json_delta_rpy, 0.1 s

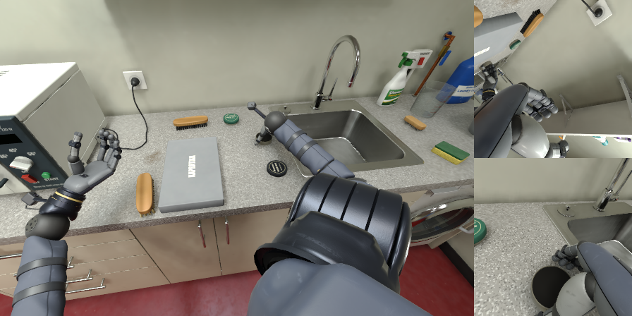R 428 -694 22, 40 -3 -91, 3 -100 4, 88, tips 15 -5 124, 21 99 125, 4 99 125, -12 99 122, -28 99 105. L 625 -173 254, 13 -49 86, -18 85 50, 45, tips 15 -17 124, 21 -77 126, 4 -77 125, -12 -78 122, -28 -80 109. Camera 100 -66 566, 43 -58 -69, -80 -60 0

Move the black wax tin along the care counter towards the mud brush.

{"right": {"position": {"x": 0.3, "y": -0.1, "z": -1.9}}}
